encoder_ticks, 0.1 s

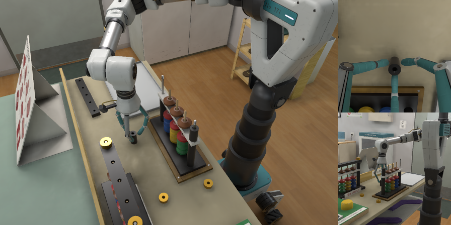R joints 78 43 -93 101 -103 80 -1, 476 -130 42, 0 0 -100, -50 -87 0, 32, tips 0 -21 200, 20 12 199, -20 12 199. Torso joints 364. Base. Camera 607 465 765, -30 -63 -71, -91 42 0
2932,2540,989,3192,878,2955,2031,32,0,-21,200,20,12,199,-20,12,199,364,0,0,2048

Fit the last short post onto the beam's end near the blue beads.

2938,2538,974,3189,880,2942,2032,23,0,-16,200,16,9,199,-16,9,199,364,0,0,2048
